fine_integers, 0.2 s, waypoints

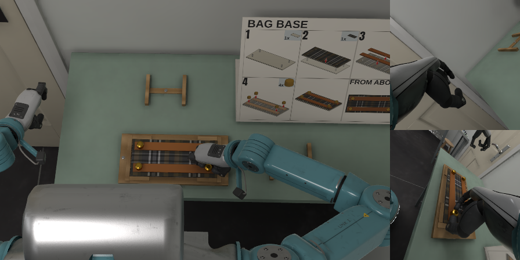R 387 -139 25, 0 0 -100, 42 91 0, 10, tips 18 30 106, 19 64 108, 7 45 70. L 504 274 119, 41 -7 -91, -89 16 -42, 19, tips 17 -23 106, 17 -70 108, 6 -43 74. Base. Camera -52 -124 1310, 39 2 -92, 3 -100 -1
38674,-13866,2454,-6795,-30655,-54,952,1793,3026,10593,1879,6425,10843,674,4532,6950,50376,27389,11867,-18176,21599,-4705,1872,1715,-2308,10637,1705,-7032,10779,643,-4329,7422,0,0,0

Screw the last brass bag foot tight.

38716,-13839,2512,-6799,-30660,-70,711,670,3182,10600,2853,6116,10850,675,4532,6873,50393,27382,11880,-18176,21599,-4704,1878,1678,-2296,10685,1678,-7022,10711,644,-4339,7422,-9,-18,0
